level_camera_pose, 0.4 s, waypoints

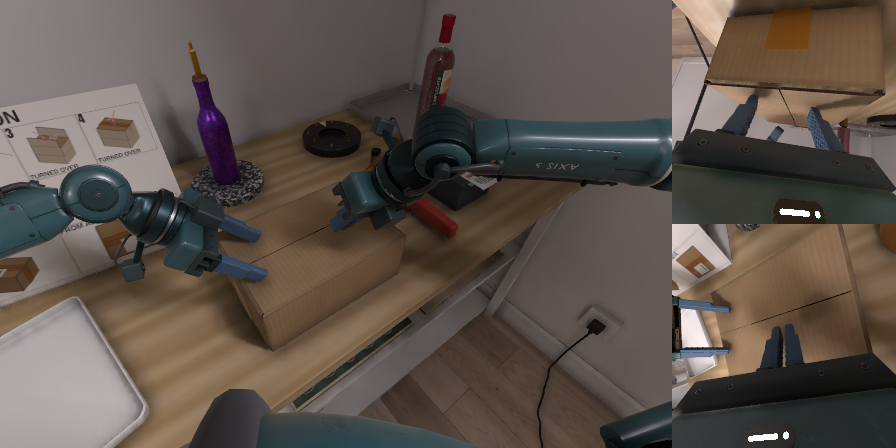R 9 355 373, -51 82 27, 79 32 52, 6. L -123 374 326, 69 70 19, -27 0 96, 70. Base. Head -15 44. Camera 1234, 0 69 72, 100 0 0
R502589343449582527579532552006 L469594331569570519473500596070 B500500500 E500500

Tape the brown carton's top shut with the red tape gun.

R518583362468593517583519552049 L469596332568571518473500596070
